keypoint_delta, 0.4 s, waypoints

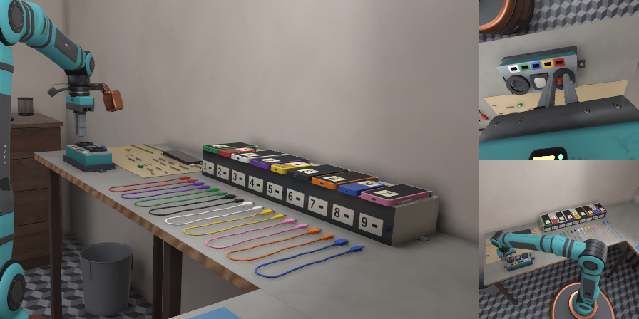R -517 259 1603, 1 100 0, -68 0 74, 17. Camera 360, 1 20 98, 100 -5 0

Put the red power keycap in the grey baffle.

R479519488490500504506500494
